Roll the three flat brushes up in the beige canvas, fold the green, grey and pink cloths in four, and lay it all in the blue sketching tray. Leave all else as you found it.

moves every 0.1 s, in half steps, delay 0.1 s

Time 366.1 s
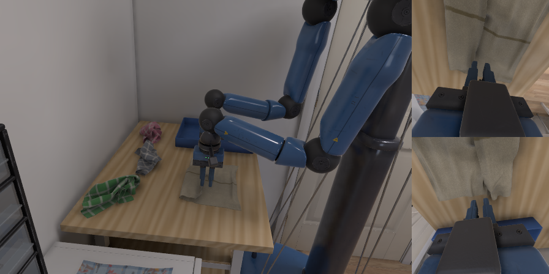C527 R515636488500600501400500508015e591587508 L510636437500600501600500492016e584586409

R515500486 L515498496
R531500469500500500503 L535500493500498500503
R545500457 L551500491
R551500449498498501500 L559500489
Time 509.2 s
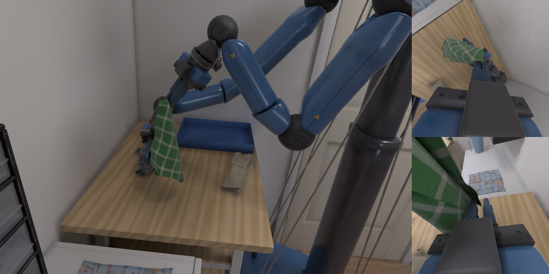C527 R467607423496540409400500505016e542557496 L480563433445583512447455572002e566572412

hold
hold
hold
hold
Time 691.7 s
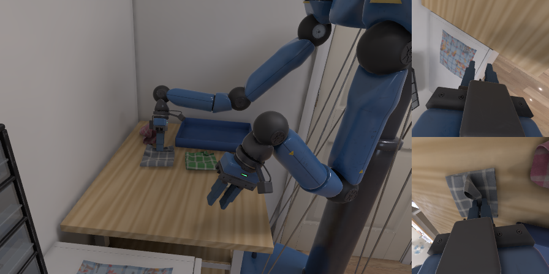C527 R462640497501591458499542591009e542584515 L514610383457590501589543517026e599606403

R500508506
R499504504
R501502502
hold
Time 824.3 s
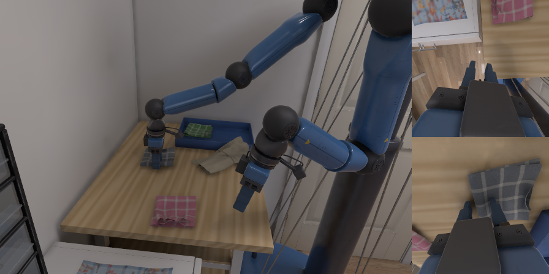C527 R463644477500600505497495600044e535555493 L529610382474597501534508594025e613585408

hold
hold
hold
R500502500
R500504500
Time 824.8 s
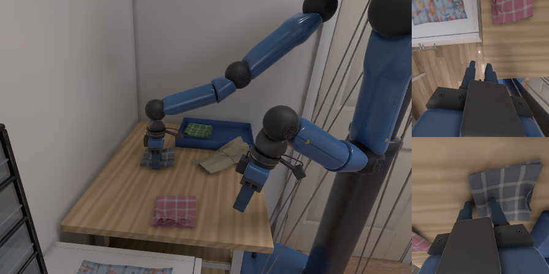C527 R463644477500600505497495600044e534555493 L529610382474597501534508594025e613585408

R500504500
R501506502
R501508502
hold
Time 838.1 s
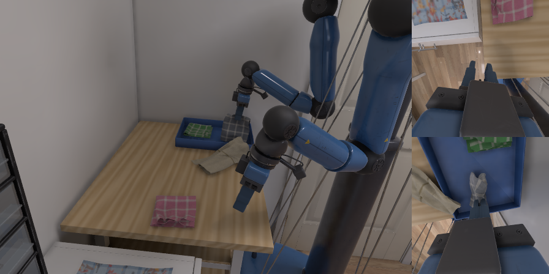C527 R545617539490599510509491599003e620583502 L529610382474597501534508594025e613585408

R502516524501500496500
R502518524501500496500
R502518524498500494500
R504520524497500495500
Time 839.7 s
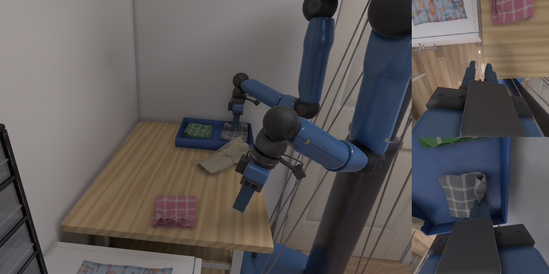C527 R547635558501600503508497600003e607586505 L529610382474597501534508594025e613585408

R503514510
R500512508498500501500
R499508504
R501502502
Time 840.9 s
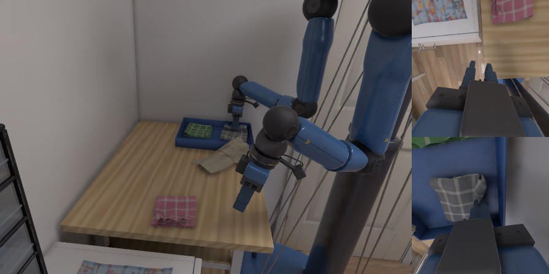C527 R547639561500600502508498600003e606586506 L529610382474597501534508594025e613585408

R495506505500490500500
R493506506500490500500
R494506508500490500500
R496506507500492500500
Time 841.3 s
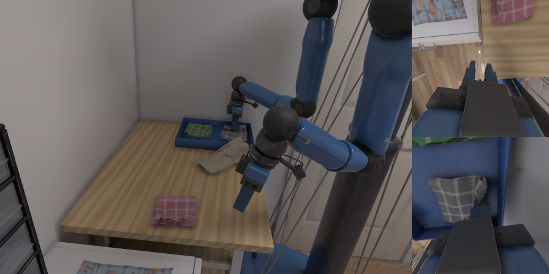C527 R546640562500600502501498600003e605586507 L529610382474597501534508594025e613585408

R497504505500494500500
R499504502500494500500
hold
hold
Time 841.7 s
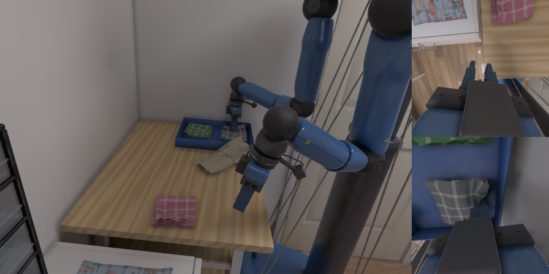C527 R546641563500600502496498600003e604586508 L529610382474597501534508594025e613585408

hold
R500500500500500500510
R500500500500500500505
R500500500500500500509
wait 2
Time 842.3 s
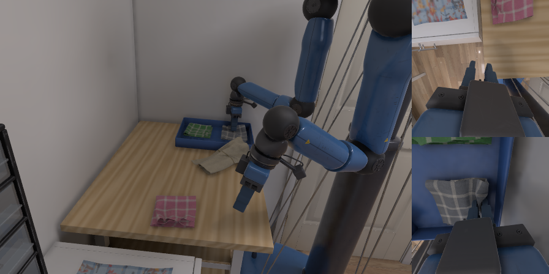C527 R546641563500600502496498600011e604586508 L529610382474597501534508594025e613585408

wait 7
R500498500500500500505
hold
hold
hold
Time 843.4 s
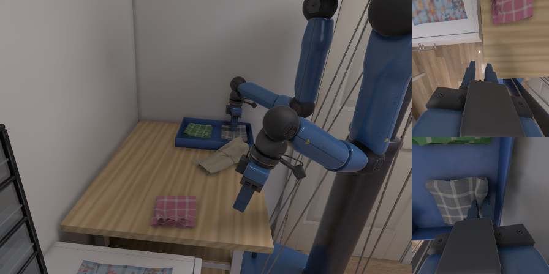C527 R546641563500600502496498600013e604586508 L529610382474597501534508594025e613585408

R500500500500500500505
hold
R500498500
hold
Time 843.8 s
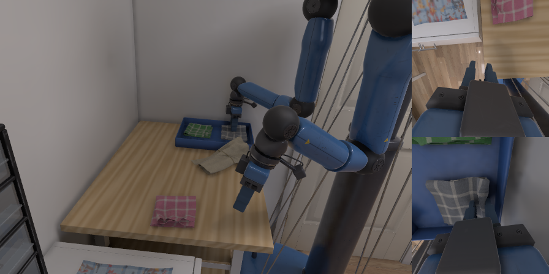C527 R545641563500600502496498600022e604586508 L529610382474597501534508594025e613585408

R501496502
R501490502502500499500
R501482502504500499500
R501476504504500501500
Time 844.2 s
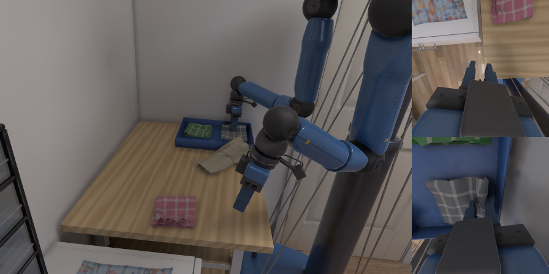C527 R546640563500600502496498600022e604586508 L529610382474597501534508594025e613585408

R499466502506500500500
R496458499507500502500
R495456495505500505500
R495460495505500505500
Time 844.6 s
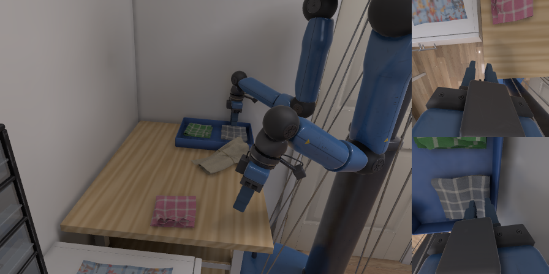C527 R545632564499600507496493600022e604586507 L529610382474597501534508594025e613585408

R495472497505500503500
R498488499
hold
hold
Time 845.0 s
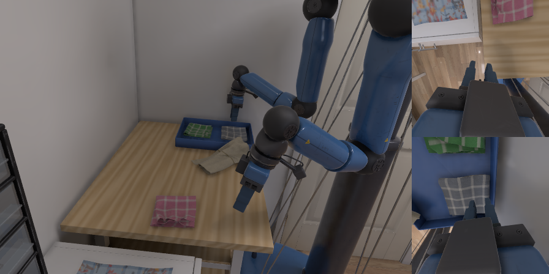C527 R544626563497599510496490599022e605586507 L529610382474597501534508594025e613585408

hold
hold
R491494488498500501503
R481490474499500502507
R474486463499500502500
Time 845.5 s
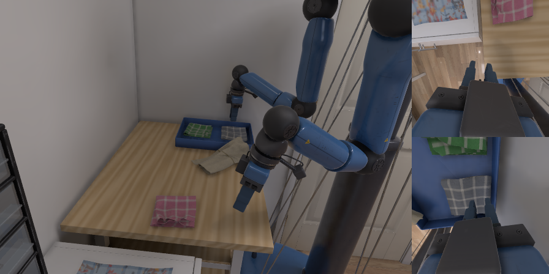C527 R543626561497600509496491599022e605586507 L529610382474597501534508594025e613585408

R470482456497500503511
R462480450495500503500
R458480443495500503503
R457480437495500503500
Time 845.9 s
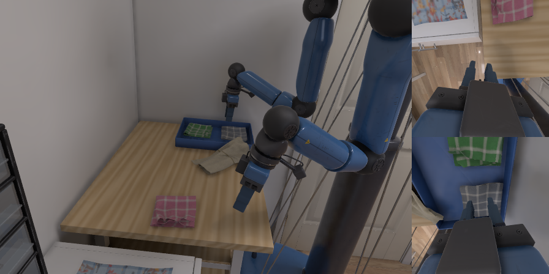C527 R535622551495600507496493600036e605586508 L529610382474597501534508594025e613585408

R458480433495498503504
R457482431495498503500
R457484431495500505504
R460490434
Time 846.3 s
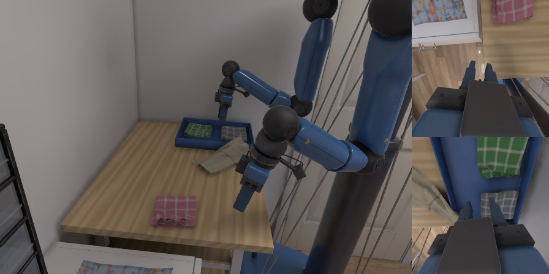C527 R526618536492600504496496600044e603586510 L529610382474597501534508594025e613585408

R462494435497500503500
R465496437496500501500
R469498438496500499500
R471502435496500499500
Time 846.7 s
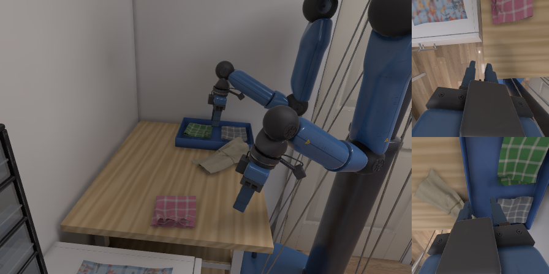C527 R518616521491600502496498600044e598586511 L529610382474597501534508594025e613585408

R470502433
R470502431498500499500
R470502431
R470502431496498499500
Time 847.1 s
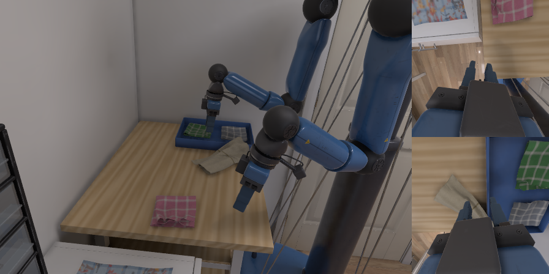C527 R511617506492600500496499600044e592586511 L529610382474597501534508594025e613585408

R471504429
R473504429498500499500
R473504429498500499500
R473506429
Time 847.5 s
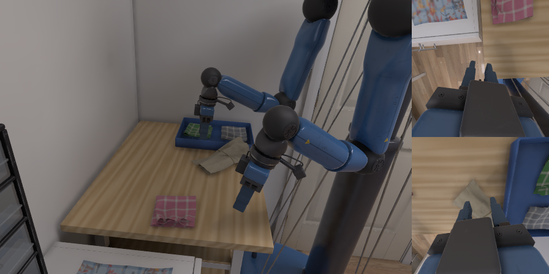C527 R505618491493600499496501600044e584585508 L529610382474597501534508594025e613585408

R475506430498500499500
R476506432
R476506432496500499500
R478506433
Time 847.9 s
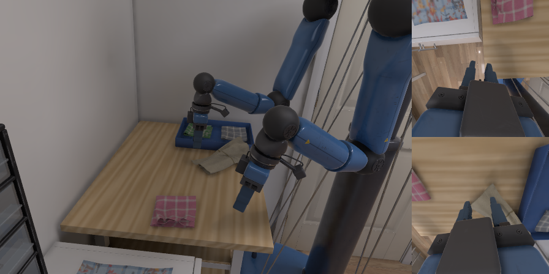C527 R500620475494600498496502600044e577582503 L529610382474597501534508594025e613585408

R479506435
R480506439498500499500
R480506441
R482508441498500499500
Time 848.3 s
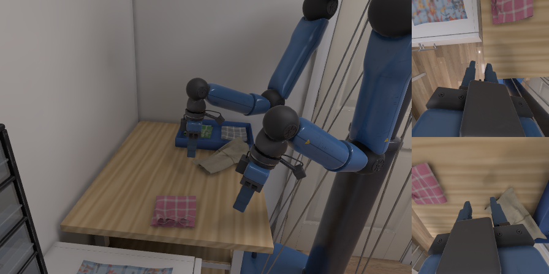C527 R495621461495600496496504600044e570580497 L529610382474597501534508594025e613585408

R484512438
R484514438499500498500
R483516436499500496500
R483520436
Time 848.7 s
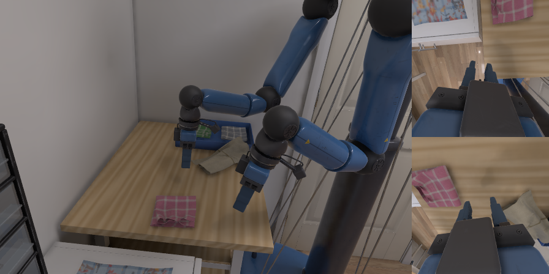C527 R491624447497600496496504600044e563575490 L529610382474597501534508594025e613585408

R486522438499500498500
R487520441499500496500
R488518445
R488518456498498499500
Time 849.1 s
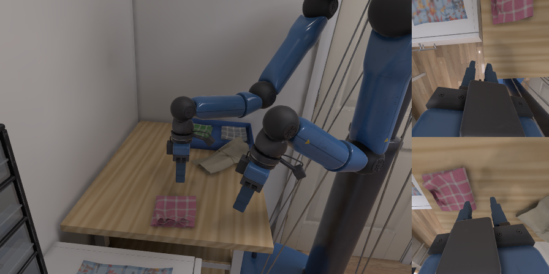C527 R488629434500600495496505600044e556569482 L529610382474597501534508594025e613585408

R492516463
R495510472
R495506483
R498502492500500500500
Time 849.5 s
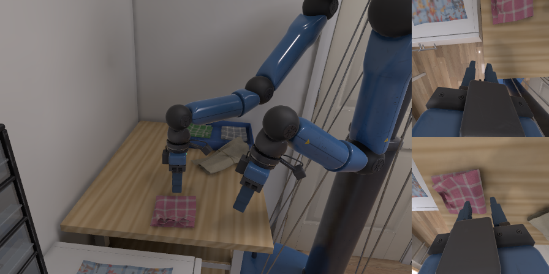C527 R486632426500600495495505600044e551563476 L529610382474597501534508594025e613585408

hold
hold
R500514500
R500530500
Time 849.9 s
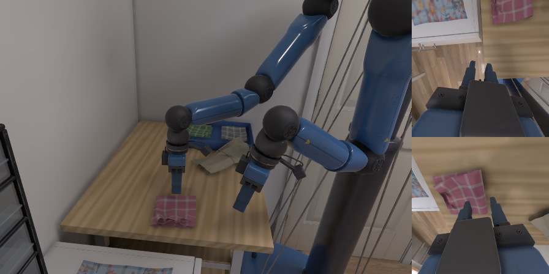C527 R486633426500600495495505600044e550562475 L529610382474597501534508594025e613585408

R502536499
R502536499
R502528501
R501518502
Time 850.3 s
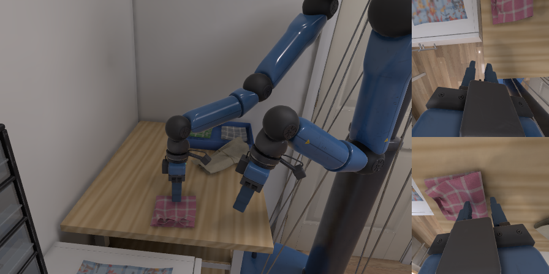C527 R487641426501600495495505600044e549560474 L529610382474597501534508594025e613585408

R500512500
R500510500
R500508500
R500506500
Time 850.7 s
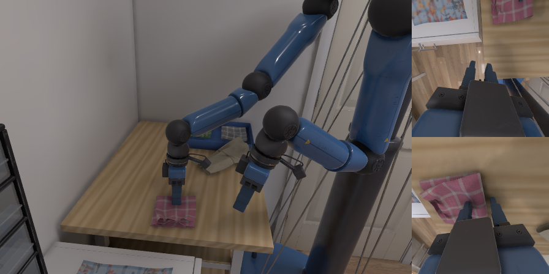C527 R487644426500600495495505600044e548559473 L529610382474597501534508594025e613585408

hold
hold
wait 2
R500502500
R500506500
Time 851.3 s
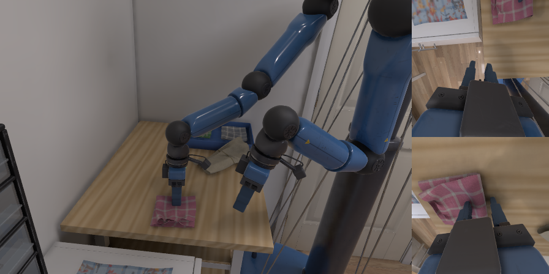C527 R487644426500600495495505600044e547558473 L529610382474597501534508594025e613585408

R500506500
R500508500
hold
hold
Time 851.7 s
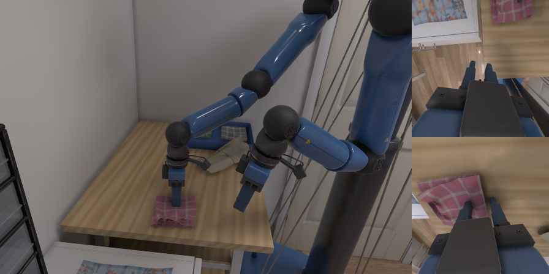C527 R487645426500600494495506600044e547557472 L529610382474597501534508594025e613585408

R502506499499500498496
R501506498
R501506496500502500494
hold
